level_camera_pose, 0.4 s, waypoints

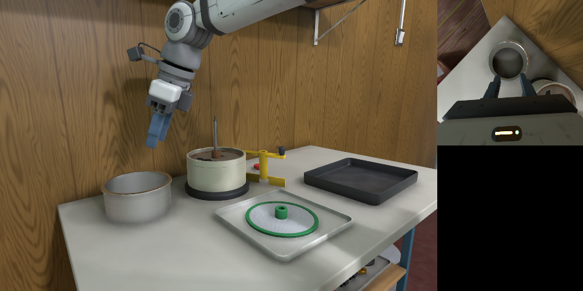R -131 102 535, -37 92 12, 12 -8 99, 42. Camera 262, -1 22 98, 100 3 0
R467525384463592512512492599042

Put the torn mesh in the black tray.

R494511410458589516533498594042
